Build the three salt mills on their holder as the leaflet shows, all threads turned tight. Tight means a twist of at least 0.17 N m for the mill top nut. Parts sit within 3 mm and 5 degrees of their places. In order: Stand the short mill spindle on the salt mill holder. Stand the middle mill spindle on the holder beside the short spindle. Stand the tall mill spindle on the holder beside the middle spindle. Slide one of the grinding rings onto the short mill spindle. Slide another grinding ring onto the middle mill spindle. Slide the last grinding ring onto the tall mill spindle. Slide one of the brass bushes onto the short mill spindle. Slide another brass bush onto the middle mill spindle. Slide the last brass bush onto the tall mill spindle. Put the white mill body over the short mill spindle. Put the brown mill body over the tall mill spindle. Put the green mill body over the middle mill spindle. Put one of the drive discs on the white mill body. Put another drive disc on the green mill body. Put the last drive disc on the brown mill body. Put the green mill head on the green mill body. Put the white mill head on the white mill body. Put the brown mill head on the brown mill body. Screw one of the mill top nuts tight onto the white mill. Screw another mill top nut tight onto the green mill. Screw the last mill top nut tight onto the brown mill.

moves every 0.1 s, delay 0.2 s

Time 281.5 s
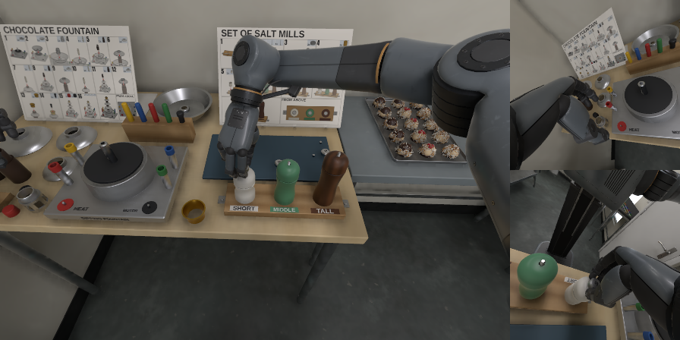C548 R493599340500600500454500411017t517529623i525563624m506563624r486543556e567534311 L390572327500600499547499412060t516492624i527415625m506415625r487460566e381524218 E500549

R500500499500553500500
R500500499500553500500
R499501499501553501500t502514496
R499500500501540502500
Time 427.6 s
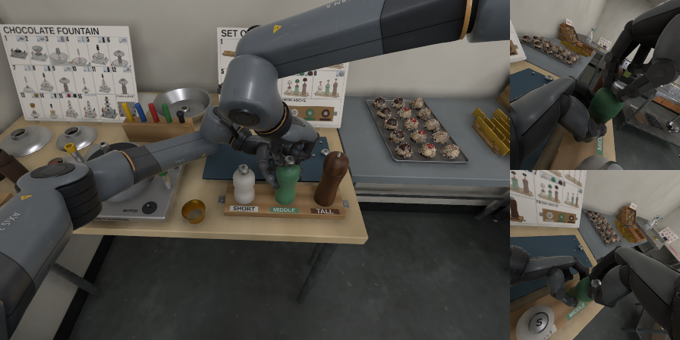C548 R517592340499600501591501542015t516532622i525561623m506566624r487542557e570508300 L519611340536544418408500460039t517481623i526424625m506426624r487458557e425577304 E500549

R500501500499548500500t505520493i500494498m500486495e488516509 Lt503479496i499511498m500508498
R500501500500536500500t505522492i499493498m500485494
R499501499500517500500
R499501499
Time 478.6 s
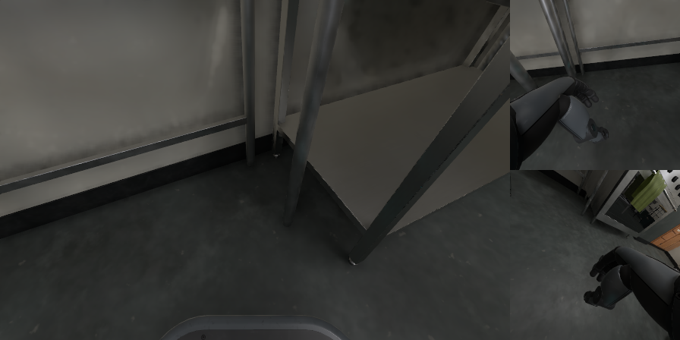C548 R690594289499600501598501481032t517523624i526571624m506571625r487540566e622533216 L350608183537588531566499425056t516490624i527417625m506417624r487460567e374537225 E500549

hold
hold
hold
R493511495t500498500i500502500m500502500
R485523489t500493500i501507500m500507500
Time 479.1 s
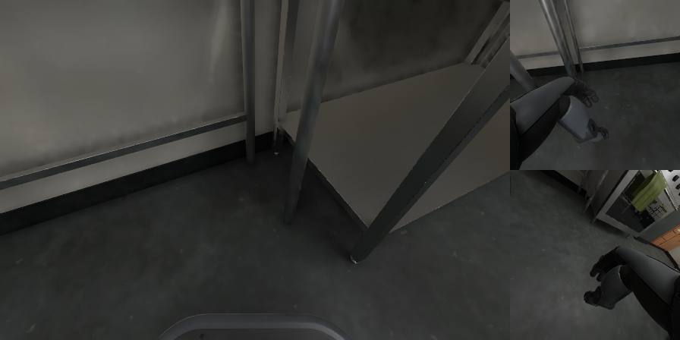C548 R690593289499600501598501481032t517523624i526571624m506571625r487540566e622534216 L350607183537588531566499425056t516490624i527417625m506417624r487460567e374537225 E500549

R478533484t500491500i501509500m500509500
R474539482e493492487
R472543480500500500500e493482493
R471543479e494481497
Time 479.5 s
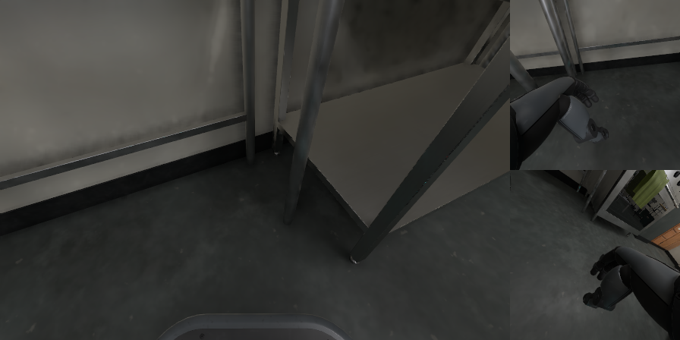C548 R684602285499600501598501481043t517517624i526577624m506577625r487540566e620534211 L350607183537588531566499425056t516490624i527417625m506417624r487460567e374537225 E500549

R470542479e496484502
R469540480501500500500e497484506
R469537480e499489506
R471534481501500500500e501493507
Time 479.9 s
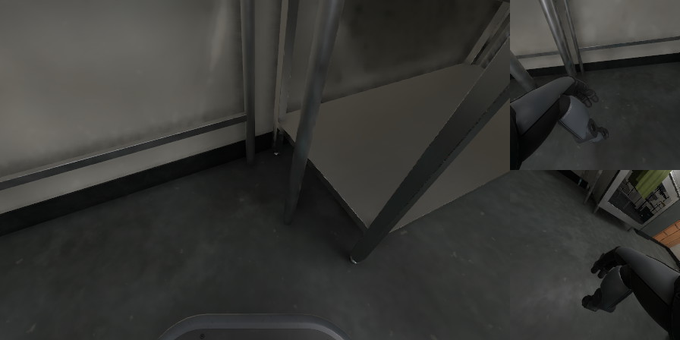C548 R672621276500600501598500481050t517514624i527580624m506580625r487540566e617527210 L350607183537588531566499425056t516490624i527417625m506417624r487460567e374537225 E500549

R471532481502500500500e502494510
R470531481e504496514
R470530481502500500500e505497515
R470529482502500500500
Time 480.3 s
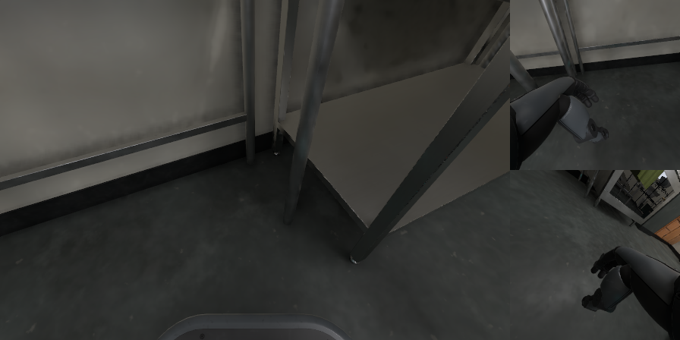C548 R659636268500600503598500481050t517514624i527580624m506580625r487540566e617523213 L350607183537588531566499425056t516490624i527417625m506417624r487460567e374537225 E500549

R470529481502500499500
R470529482502500499500e511507527
R469529481502501500500e513510537
R469528481502501500500e512518537
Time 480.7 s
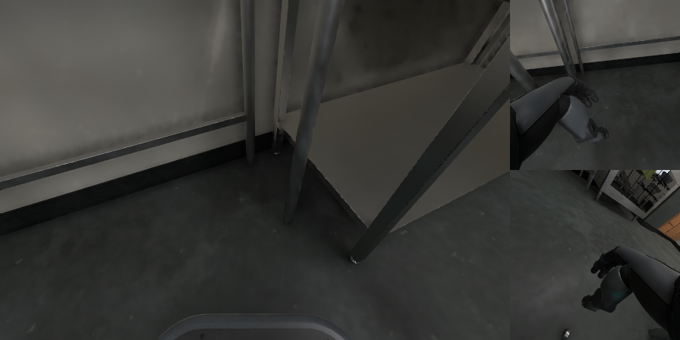C548 R646649260501600506598500481050t517514624i527580624m506580625r487540566e620524220 L350607183537588531566499425056t516490624i527417625m506417624r487460567e374537225 E500549

R473525483e510521532
R479521487502500500500
R488512493
hold
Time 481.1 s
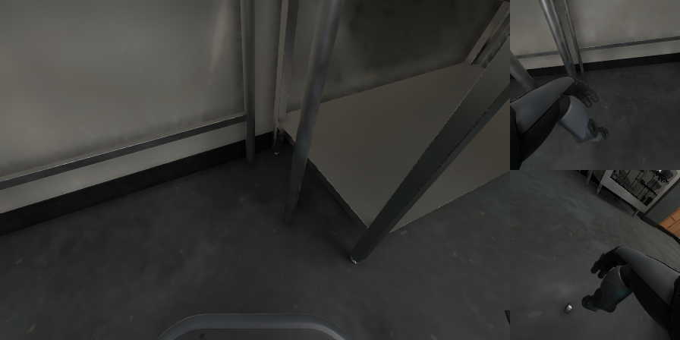C548 R633661252501600509598501481050t517514624i527580624m506580625r487540566e625530235 L350607183537588531566499425056t516490624i527417625m506417624r487460567e374537225 E500549

hold
hold
R500500500
hold
Rt500499500i500502501m500499500
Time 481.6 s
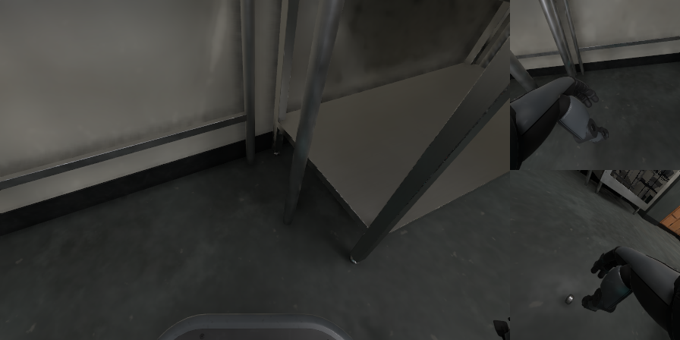C548 R630664250501599510598501481050t517514624i527580624m506580625r487540566e626533238 L350607183537588531566499425056t516490624i527417625m506417624r487460567e374537225 E500549

Rt500493501i501508502m500491497
Rt500484500i502516501m500472479
Rt500479499i502520499m500466461
Rt500480497m500476457
Ri501509498m500491475
Rm500498491
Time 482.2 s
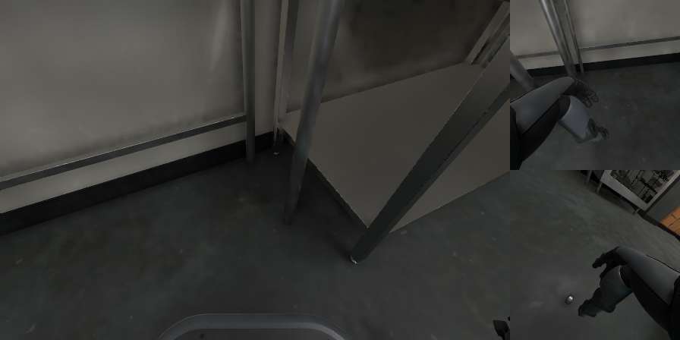C548 R630664250501599510598501481062t517496624i528599625m506548595r487540566e626533238 L350607183537588531566499425056t516490624i527417625m506417624r487460567e374537225 E500549

Ri500502499m500500495
Rm500500496
Rt500505502i500497501
R499502500499502500500t500513502i499490501
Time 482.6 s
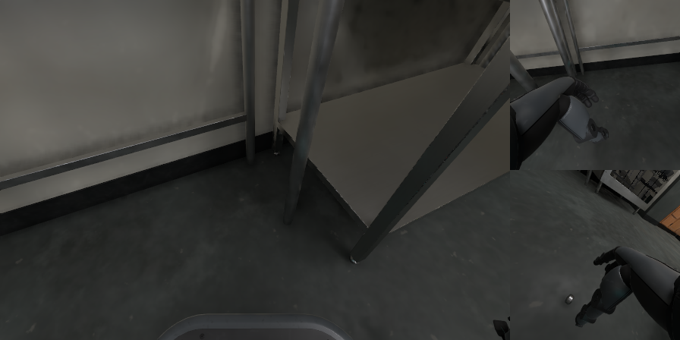C548 R630664250501599510598501481071t517487622i529604624m506544576r487540566e626533238 L350607183537588531566499425056t516490624i527417625m506417624r487460567e374537225 E500549

R499504500499505500500t500518501i499485501
R498506501499506500500t500514500i499487500
R498507500498506500500t500510500i499489500
R498507500498506500500t500507500i499488500
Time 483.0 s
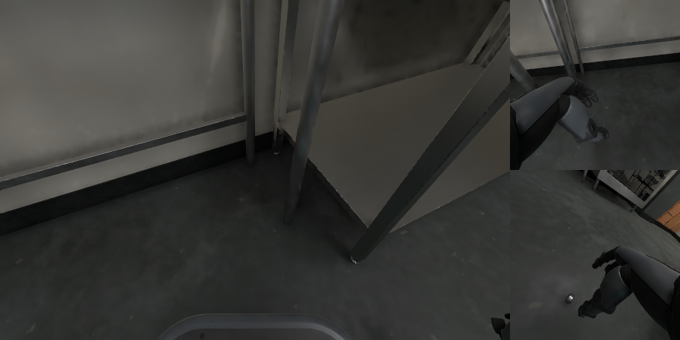C548 R629665250502600509597501476050t517502624i528592625m506544575r487540566e626534240 L350607183537588531566499425056t516490624i527417625m506417624r487460567e374537225 E500549

R498506500499506500500i500499500
R498506501499506500500t500509500i500497500m500500499
R498506500498506500500t500502500i500497500m500500499
R498506500498506501500t500502500m500500501
